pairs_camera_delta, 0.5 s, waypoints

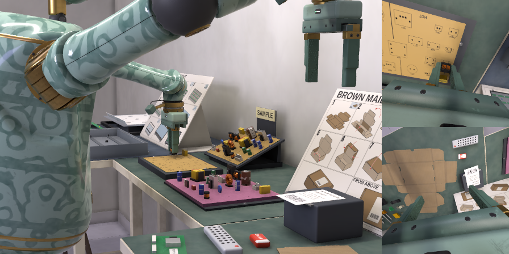R 228 -82 936, 0 99 14, -28 -14 95, 110. L -56 69 1826, 0 99 15, -37 -13 92, 23. Base. Camera 374, 0 -99 -14

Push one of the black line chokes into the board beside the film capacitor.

R: position x=+0 y=+0 z=+0 | L: position x=+0 y=+12 z=+2 rotation rx=+0.3 ry=-0.5 rz=-0.5 grip=-22 | base forward=+0 left=+0 turn_left=+0.0
